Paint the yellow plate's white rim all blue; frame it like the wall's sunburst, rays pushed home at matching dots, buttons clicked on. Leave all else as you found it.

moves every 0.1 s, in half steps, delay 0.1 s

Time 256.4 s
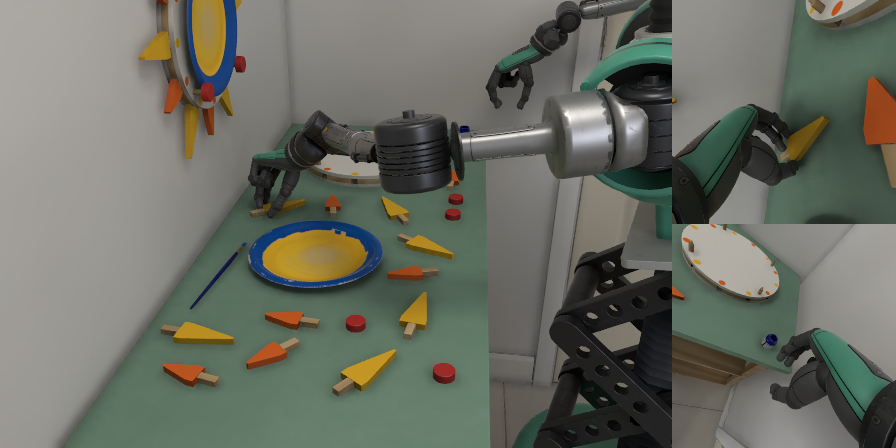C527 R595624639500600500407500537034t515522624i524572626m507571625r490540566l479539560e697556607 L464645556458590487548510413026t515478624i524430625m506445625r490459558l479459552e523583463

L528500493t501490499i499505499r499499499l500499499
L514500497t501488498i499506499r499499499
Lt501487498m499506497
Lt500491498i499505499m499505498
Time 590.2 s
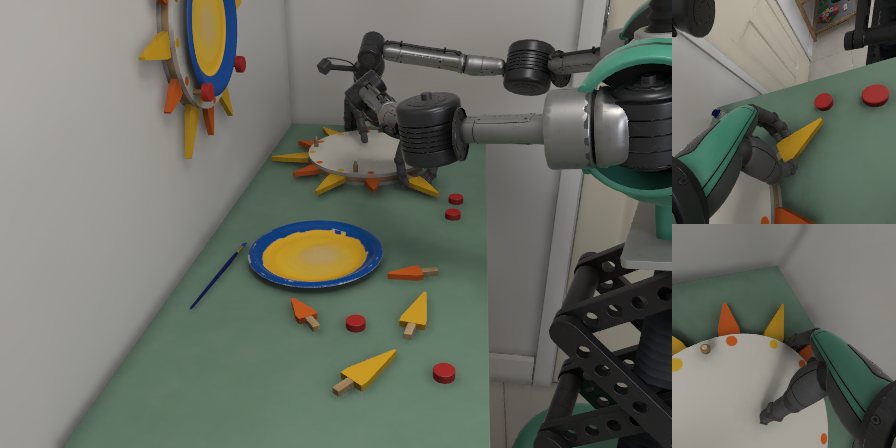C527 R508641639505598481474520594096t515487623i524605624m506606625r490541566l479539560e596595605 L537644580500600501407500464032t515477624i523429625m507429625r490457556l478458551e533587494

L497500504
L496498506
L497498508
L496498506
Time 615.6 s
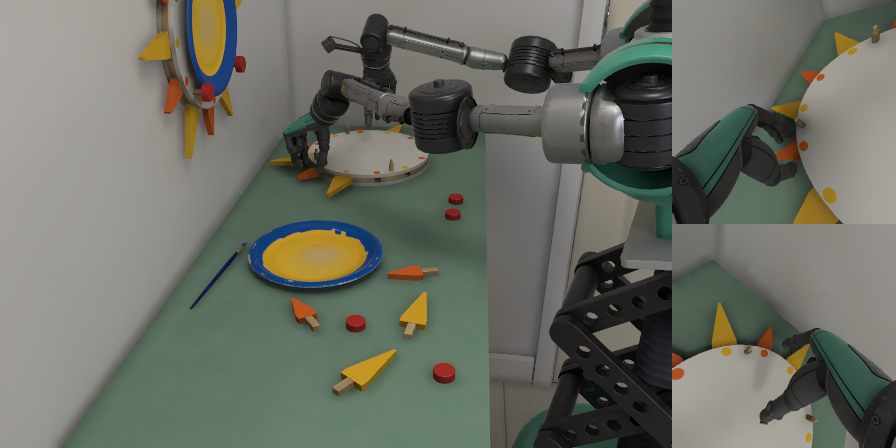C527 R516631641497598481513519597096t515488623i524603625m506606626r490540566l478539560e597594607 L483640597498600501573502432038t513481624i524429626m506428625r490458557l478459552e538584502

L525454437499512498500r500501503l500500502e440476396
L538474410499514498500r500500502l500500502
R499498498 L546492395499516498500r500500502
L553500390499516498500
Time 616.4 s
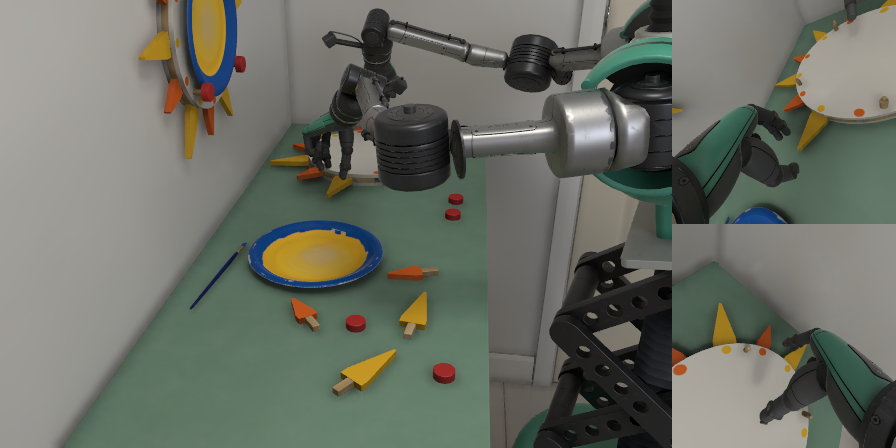C527 R517629641497598480513520597096t515488623i524604625m506606626r490540566l478539560e597593607 L497631564499600501561502421043t515482624i524425626m507424625r490459565l478460559e523580459

L551504390497514499500l501501501
L552502392497516499500
L552502392496516497500
L549502391498514496500
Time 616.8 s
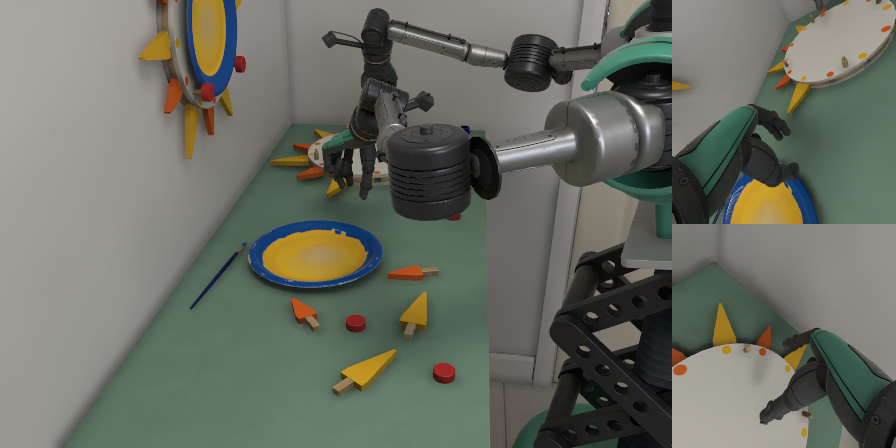C527 R517629641497598480513520597096t515488623i524604625m506606626r490540566l478539560e597593607 L507632542498600500553501415043t515482624i524425626m507424625r490460566l479461560e526579436

L549502391498514496500
L549502391499516498500
L550502393497516499500
L550504393497514499500
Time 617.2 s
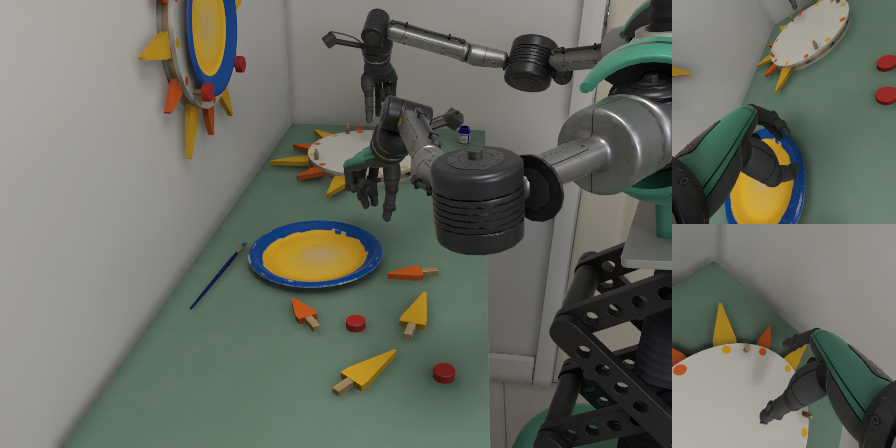C527 R517629641497598480513520597096t515488623i524604625m506606626r490540566l478539560e597593607 L516632521499600500544500410043t515482624i524425626m507424625r490460566l479461560e537578414

L546502399498514496500
L538502414498512496500
L531502436499508498500
L520502459499506498500
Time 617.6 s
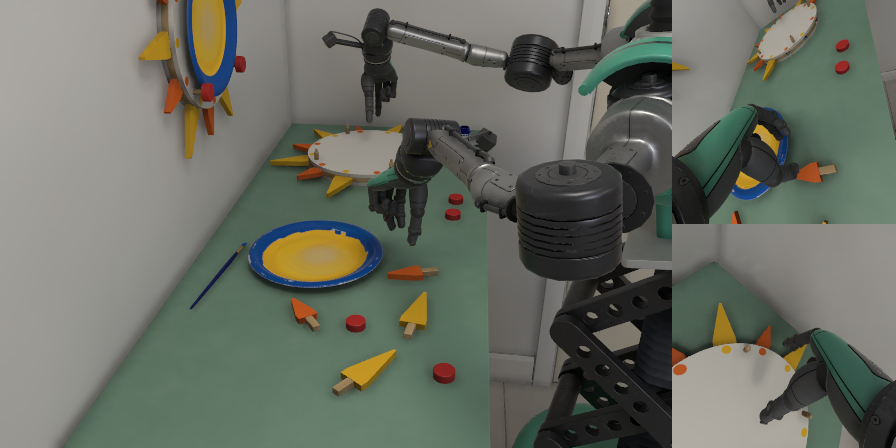C527 R517629641497598480513520597096t515488623i524604625m506606626r490540566l478539560e597593607 L525632501500600499535499406043t515482624i524425626m507424625r490460566l479461560e555575397

L513500476
L504500489
hold
hold
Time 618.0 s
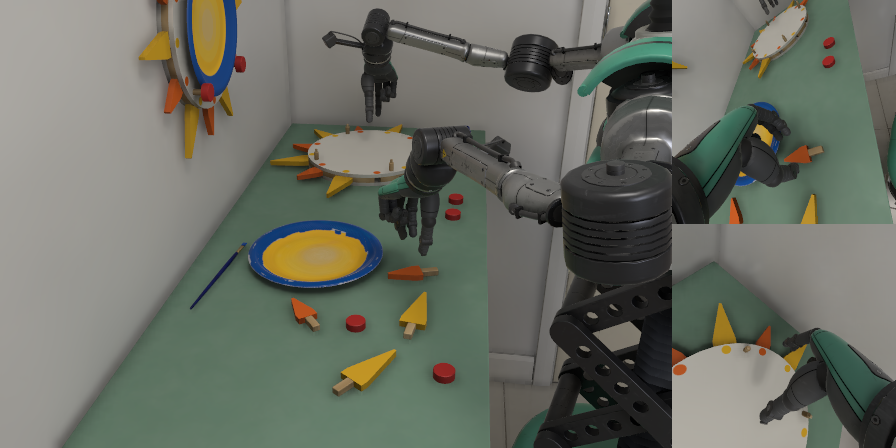C527 R517629641497598480513520597096t515488623i524604625m506606626r490540566l478539560e597593607 L528632495501600499533499406043t515482624i524425626m507424625r490460566l479461560e562573393

hold
L501526497
L501550497
L501558497
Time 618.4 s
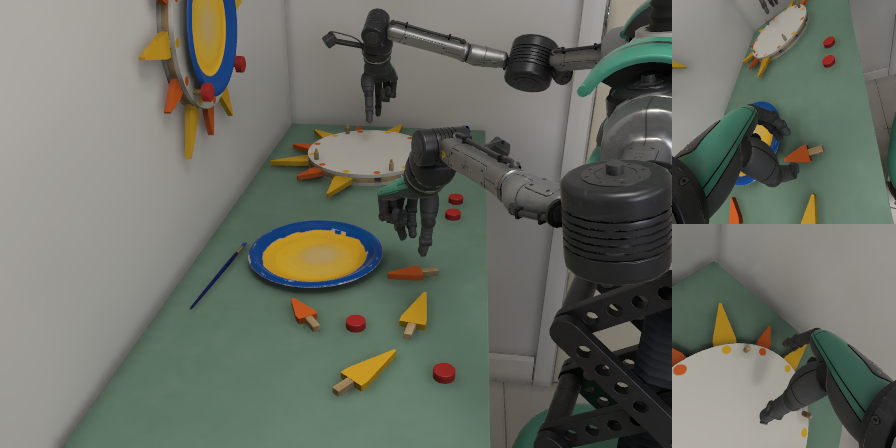C527 R517629641497598480513520597096t515488623i524604625m506606626r490540566l478539560e597593607 L528634495501600499533499406043t515482624i524425626m507424625r490460566l479461560e562573393

L499546498
L500536500
L500528500
L502518499
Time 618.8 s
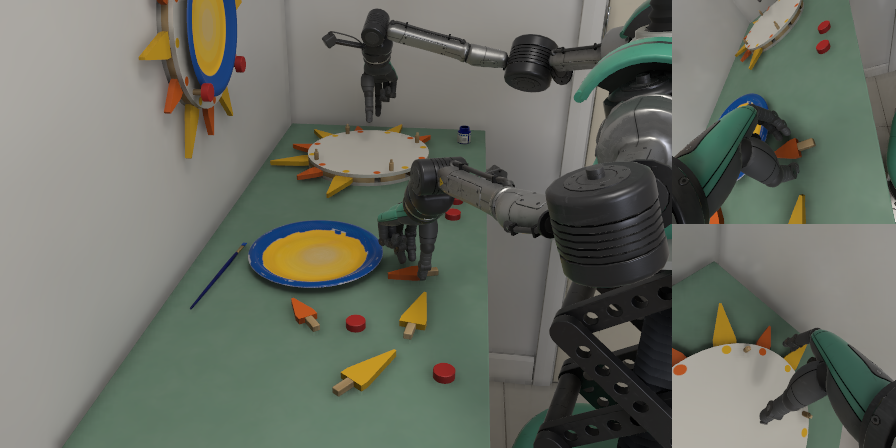C527 R517629641497598480513520597096t515488623i524604625m506606626r490540566l478539560e597593607 L528644495501600499533499406043t515482624i524425626m507424625r490460566l479461560e560574394

hold
hold
Lt500497500i500503500m500503500
L500502500t500492500i500509500m500508500
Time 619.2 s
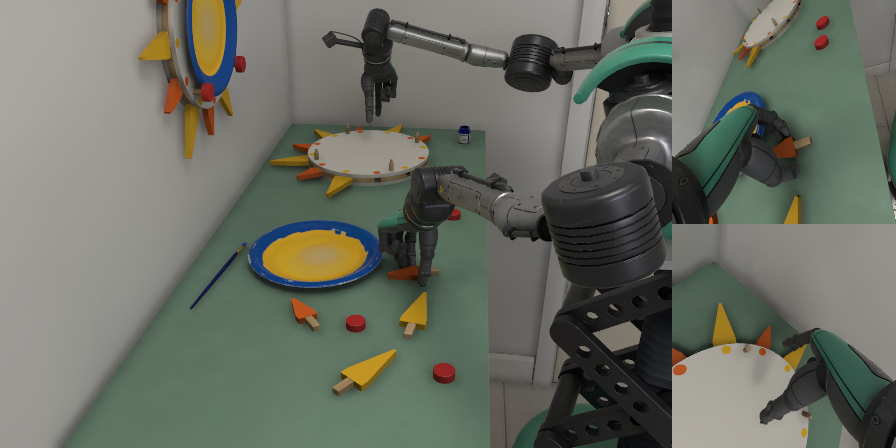C527 R517629641497598480513520597096t515488623i524604625m506606626r490540566l478539560e597593607 L528646495501600499533499406043t515482624i524425625m507424625r490460566l479461560e560574394

Lt500488500i500512500m500512500
Lt500496500i500506500m500505500
Lt500496500i500507499m500505500
Lt500499499i499503499m500501499
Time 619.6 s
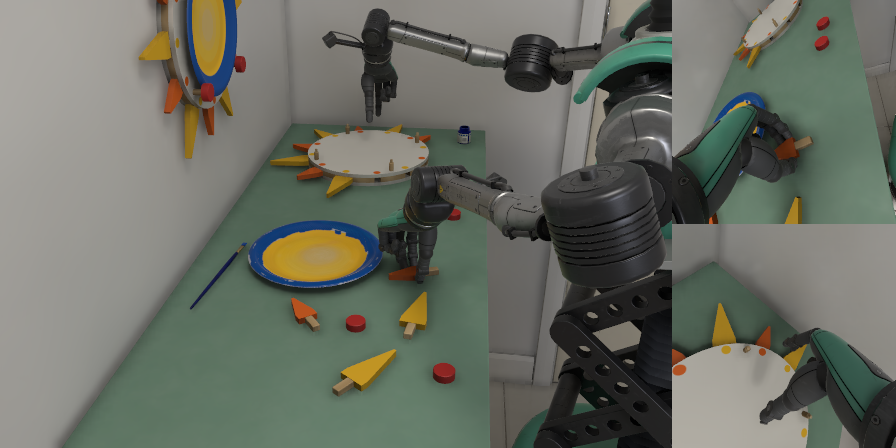C527 R517629641497598480513520597096t515488623i524604625m506606626r490540566l478539560e597593607 L528646495501600500533499406027t515475625i524432626m507433625r490460566l479461560e560574394

Lt501494499i499505499m500503499r500499499l500500499
Lt501489497i499506498m499504498r500500497l500500497
Lt501488497m499505498l501500497
R500502500 L499498498i499507498r500500497
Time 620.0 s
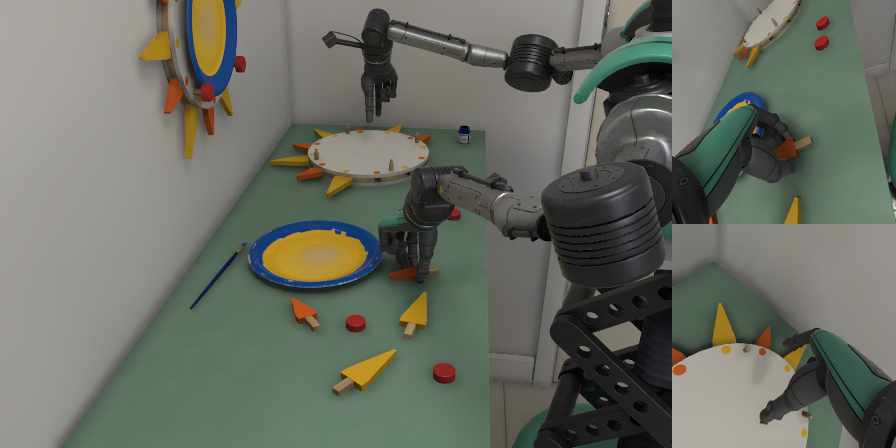C527 R517629641497598480513520597096t515488623i524604625m506606626r490540566l478539560e597593607 L528646495501600500533499406025t515473624i524433625m506434625r490460564l479461558e560575394

R500518500500502500500 L499478498498494501500i499507499r500500497l501499497
R500538500 L499460503498486501500t501490498m500505499r500500497
R500552500 L499458521500476500500r500500497
R502552499 L497470539500466500500r500500497l500500498
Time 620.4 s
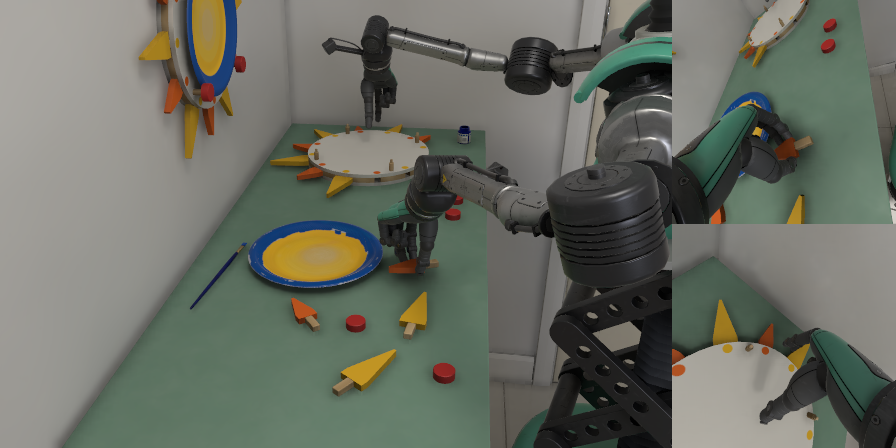C527 R517634640497598480514520597096t515488623i524604625m506606626r490540566l478539560e597594606 L528641495501600499539499408024t515473624i524433626m506434625r490460561l479460555e561574394

R499538494 L495484558500460500500
R499522489 L491492569500460500500r500499497l500500498
R498508492 L491496573501460502500e414520571
L493498572501458502500e415516582
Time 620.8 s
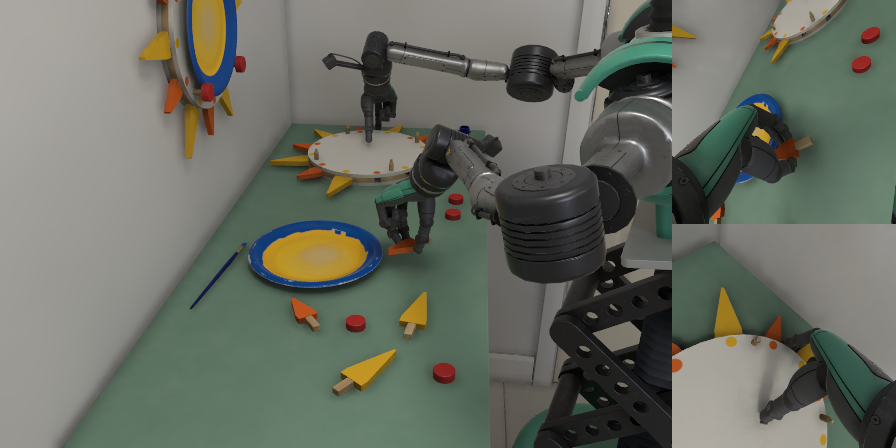C527 R517641639497598480514520597096t515488623i524604625m506606626r490540566l478539560e598598605 L527638507501600499561498421024t515473624i524434626m506435625r491460558l479460553e550577401

L495498572501458502500r499499499l500499499
Ri500502499 L495500572502460499500
L493498572502460499500
Ri500503499 L493498572500460500500r500499499l500499499
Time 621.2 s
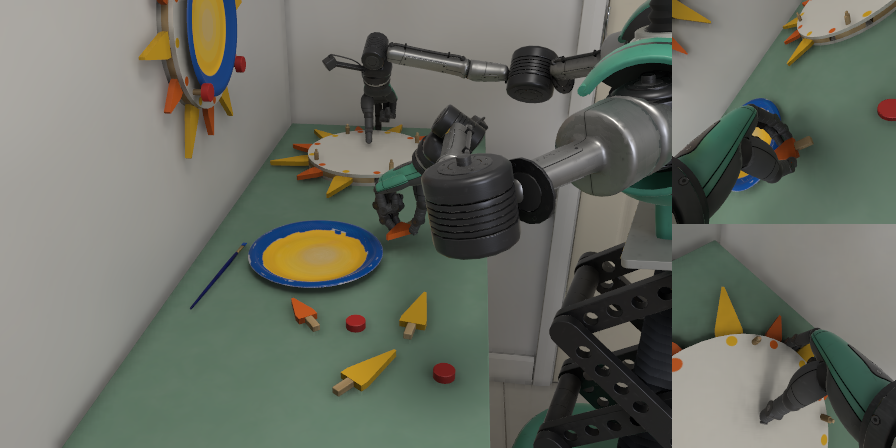C527 R517641639497598481514520597096t515488623i524604625m506606626r490540566l478539560e598599605 L525638521501600500581499441024t515473624i524434626m506435625r490459557l479459552e534581419

L495498572500460500500
L495500572500460500500e466512612
Ri500501500 L493500572500458500500
Ri500499500 L492500571500460500500
